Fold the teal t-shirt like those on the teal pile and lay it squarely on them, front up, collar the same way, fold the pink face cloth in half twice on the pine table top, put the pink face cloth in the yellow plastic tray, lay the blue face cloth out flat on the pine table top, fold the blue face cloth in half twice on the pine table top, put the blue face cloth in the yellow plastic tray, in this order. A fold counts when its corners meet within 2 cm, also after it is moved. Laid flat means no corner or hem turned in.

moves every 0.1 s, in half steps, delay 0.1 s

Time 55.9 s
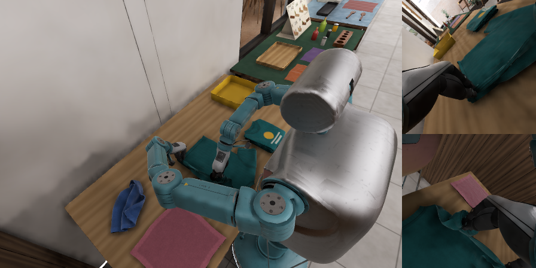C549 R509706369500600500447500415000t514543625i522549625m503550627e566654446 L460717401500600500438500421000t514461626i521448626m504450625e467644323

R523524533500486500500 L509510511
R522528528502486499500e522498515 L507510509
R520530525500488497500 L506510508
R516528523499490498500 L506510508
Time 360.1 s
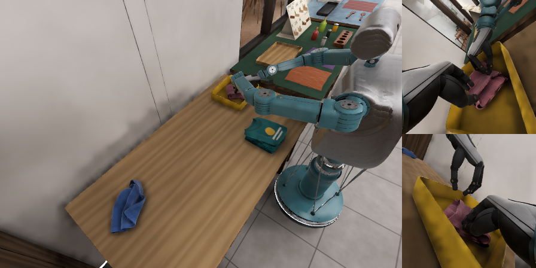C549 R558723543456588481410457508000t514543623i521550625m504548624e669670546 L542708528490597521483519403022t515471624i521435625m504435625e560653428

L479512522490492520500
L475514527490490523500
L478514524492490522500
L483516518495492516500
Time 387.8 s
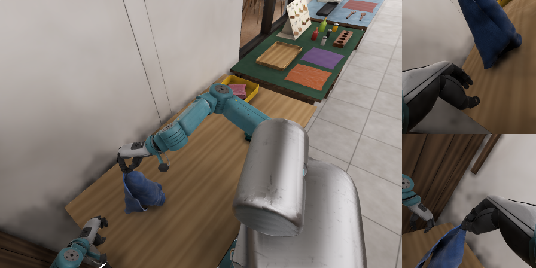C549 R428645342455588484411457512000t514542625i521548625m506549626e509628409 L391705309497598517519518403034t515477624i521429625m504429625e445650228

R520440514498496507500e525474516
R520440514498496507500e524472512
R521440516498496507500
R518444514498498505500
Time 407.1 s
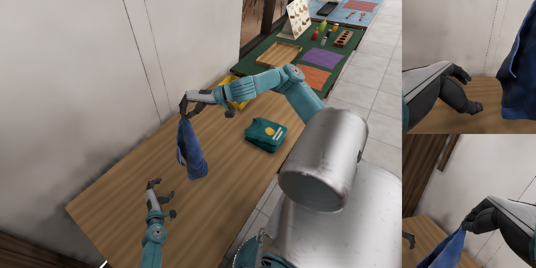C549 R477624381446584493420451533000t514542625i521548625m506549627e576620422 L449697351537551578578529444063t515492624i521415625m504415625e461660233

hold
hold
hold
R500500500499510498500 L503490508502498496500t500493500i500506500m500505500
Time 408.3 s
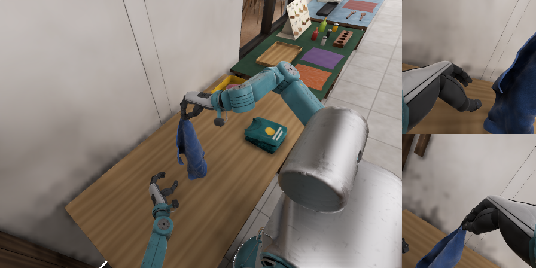C549 R478624380449586509431453555000t514542625i521548625m506549627e567614416 L453689357538539584587515453050t515485624i521421625m504420625e458653237

R499500498500524500500 L507478512503496490500
R499500498503524500500e478478474 L505478514502494489500e493478518
R500500497503524500500 L507478512500494490500e492470519
R500498497501524502500 L507478512501496492500e493472518
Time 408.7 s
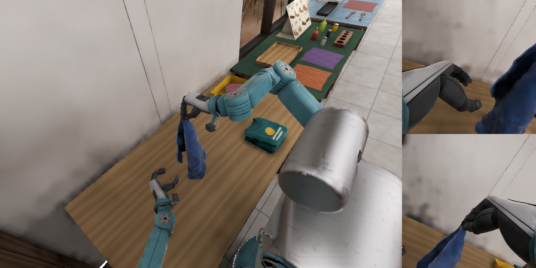C549 R477624380451585518442453566000t514543625i521548625m506549627e561610411 L455684359538536586590509457050t515486624i521421625m504420625e457649240

R500500497500524503500 L507480512502496489500e495476516
R498500497502524503500e481478472 L507480512502496489500e496476515
R499500498502522503500e487470470 L506480511501496492500e496478515
R500500497501514502500 L503488508501496494500
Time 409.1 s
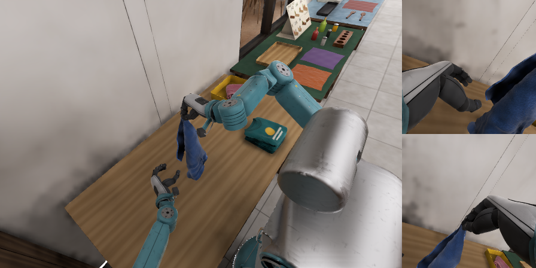C549 R477624380454584527455451575000t514543625i521548624m506550627e557606405 L456680362537532587592502460050t515486624i521421625m504420625e455643243

hold
hold
hold
hold
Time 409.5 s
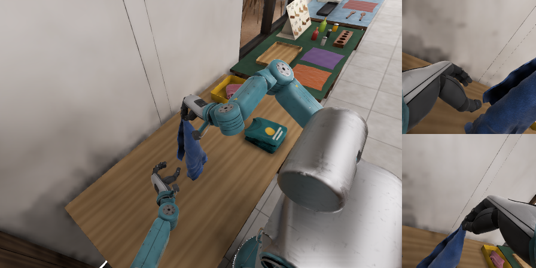C549 R477624380455584531460451577000t514543624i521548624m506550627e556604402 L456678363537531588592500462050t515486624i521421625m504420625e455642245

hold
R498500501 L500500500
hold
hold
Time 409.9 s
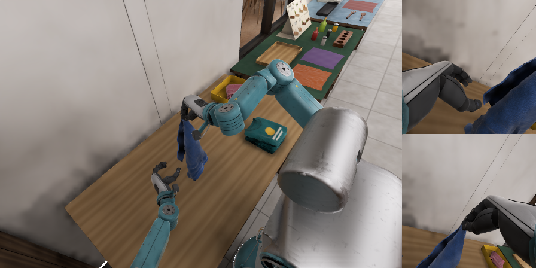C549 R477624380455584531460451577000t514543625i521548624m506550627e556604402 L456678363537531588592500462050t515486624i521421625m504420625e455642245

hold
hold
hold
hold
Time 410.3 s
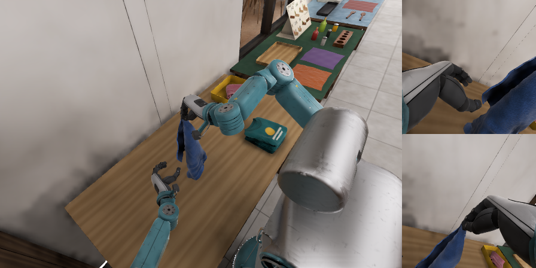C549 R477624380455584531460451577000t514543625i521548624m506550627e556604402 L456678363537531588592500461050t515486624i521421625m504420625e455642245

hold
hold
hold
hold
hold
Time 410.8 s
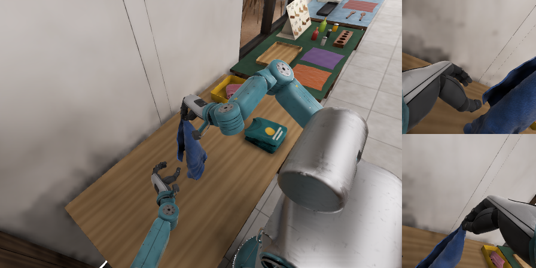C549 R477624380455584531460451577000t514543625i521548624m506550627e556604402 L456678363537531588592500462050t515486624i521421625m504420625e455642245

hold
hold
hold
hold
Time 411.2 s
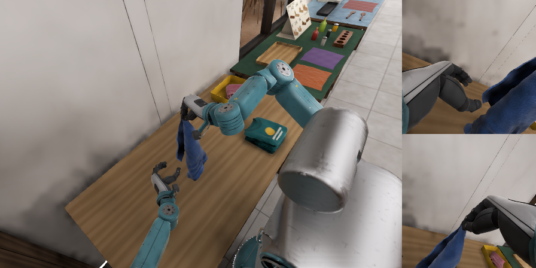C549 R477624380455584531460451577000t514543624i521548624m506550627e556604402 L456678363537531588592500462050t515486624i521421625m504420625e455642245

hold
hold
hold
hold
L507504512502502499500t500497500i500502500m500503500
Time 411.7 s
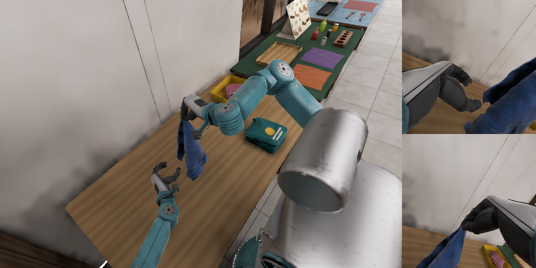C549 R477624380455584531460451577000t514543625i521548624m506550627e556604402 L456678363537531588592500462050t515486624i521421625m504420625e455642245

L515508524m500501500e497500532
L517512530504502499500t501489499i500507499m500504499e496502535
L514510529t500500501i500500501m500501500e498512534
L514510529502502499500t500493499i500505500m500504500e498514531
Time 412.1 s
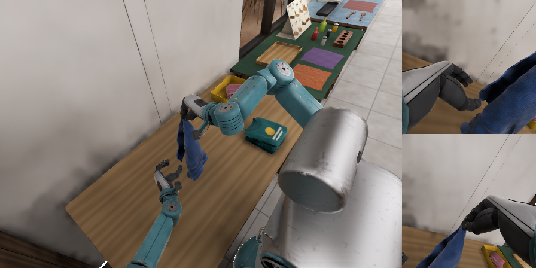C549 R477624380455584531460451577000t514543625i521548624m506550627e556604402 L459679367538529588592500460044t515482624i521424625m504422625e455642249

R499500498 L514510529t499503500i500499500m500501500e499510533
L515510531502500499500m500501500e500510537
L515512531i500498500
L514512532
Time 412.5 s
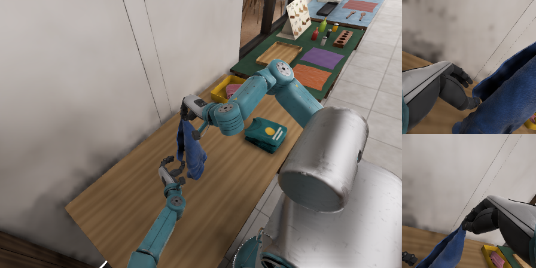C549 R477624380455584531460450577000t514543625i521548624m506550627e556604402 L462682374539528588591500460040t515480624i521426625m504425625e454645256

L510508530
L507504520
hold
R500500500
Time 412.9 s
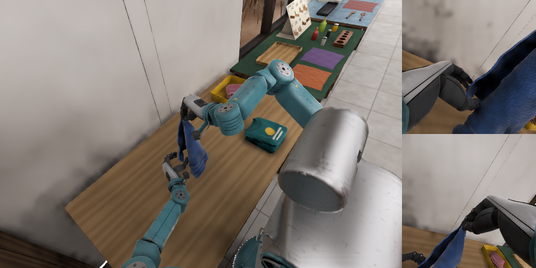C549 R477624380455584531460451577000t514543624i521548624m506550627e556604402 L464683380539527588591500460042t515482624i521425625m504425625e455646263

hold
hold
hold
hold
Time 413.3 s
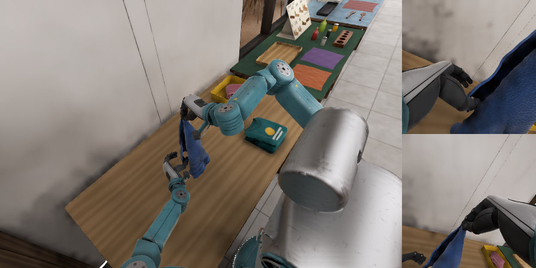C549 R477624380455584531460451577000t514543624i521548624m506550627e556604402 L464683380539527588592500460042t515482624i521425625m504425625e455646263

hold
hold
hold
hold
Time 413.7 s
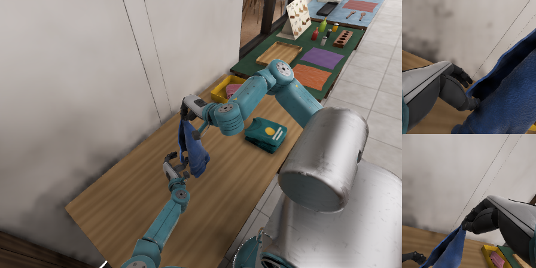C549 R477624380455584531460451577000t514543624i521548624m506550627e556604402 L464683380539527588592500460042t515482624i521425625m504425625e455646263

hold
hold
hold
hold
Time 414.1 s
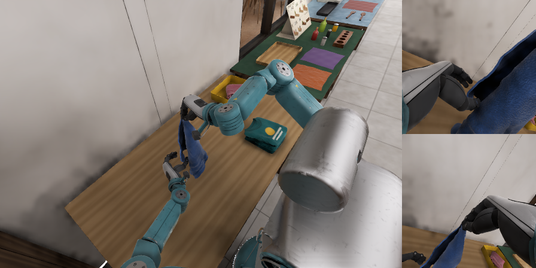C549 R477624380455584531460451577000t514543624i521548624m506550627e556604402 L464683380539527588592500460042t515482624i521425625m504425625e455646263

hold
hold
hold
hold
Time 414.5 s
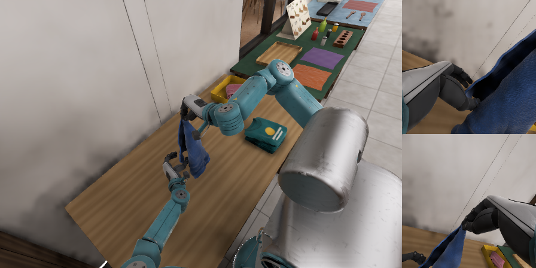C549 R477624380455584531460451577000t514543625i521548624m506550627e556604402 L464683380539527588592500460042t515482624i521425625m504425625e455646263

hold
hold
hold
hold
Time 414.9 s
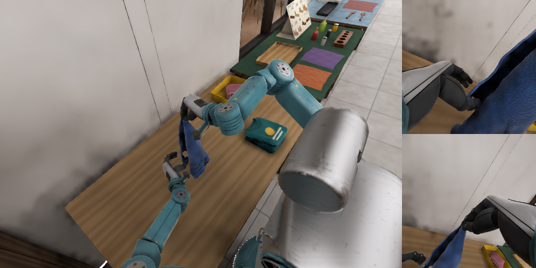C549 R477624380455584531460451577000t514543625i521548624m506550627e556604402 L464683380539527588592500460042t515482624i521425625m504425625e455646263

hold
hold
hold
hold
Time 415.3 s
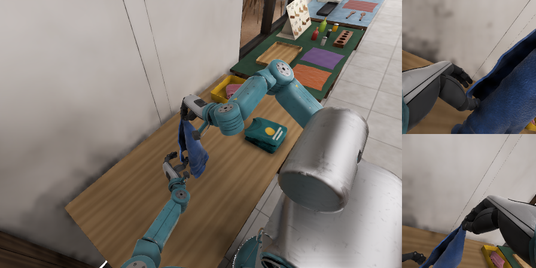C549 R477624380455584531460451577000t514543625i521548624m506550627e556604402 L464683380539527588592500460042t515482624i521425625m504425625e455646263

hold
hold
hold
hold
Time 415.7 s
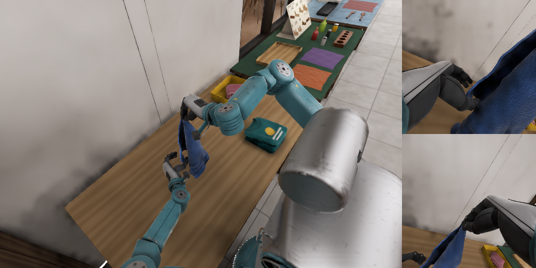C549 R477624380455584531460451577000t514543625i521548624m506550627e556604402 L464683380539527588592500460042t515482624i521425625m504425625e455646263

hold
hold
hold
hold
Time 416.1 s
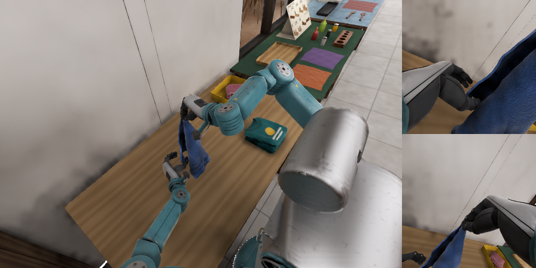C549 R477624380455584531460451577000t514543624i521548624m506550627e556604402 L464683380539527588592500460042t515482624i521425625m504425625e455646263

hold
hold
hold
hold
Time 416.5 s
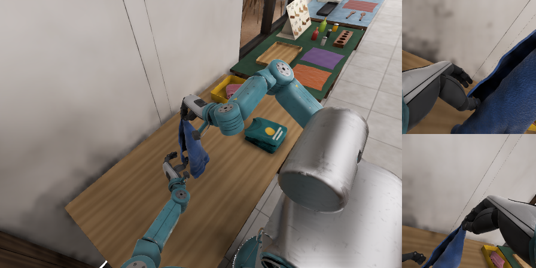C549 R477624380455584531460451577000t514543625i521548624m506550627e556604402 L464683380539527588592500460042t515482624i521425625m504425625e455646263

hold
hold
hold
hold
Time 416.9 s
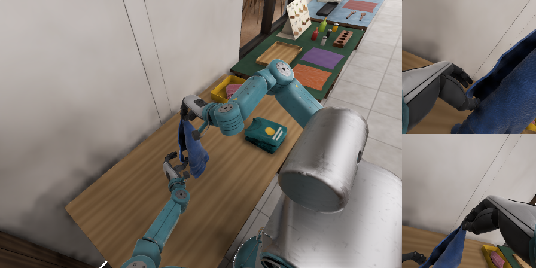C549 R477624380455584531460451577000t514543625i521548624m506550627e556604402 L464683380539527588592500460042t515482624i521425625m504425625e455646263

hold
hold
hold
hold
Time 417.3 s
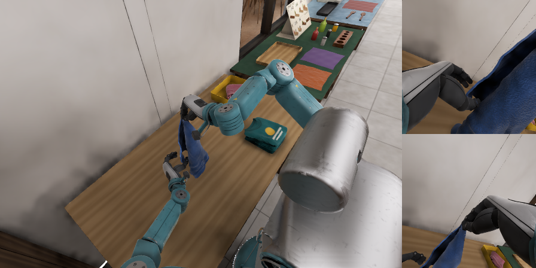C549 R477624380455584531460451577000t514543625i521548624m506550627e556604402 L464683380539527588592500460042t515482624i521425625m504425625e455646263

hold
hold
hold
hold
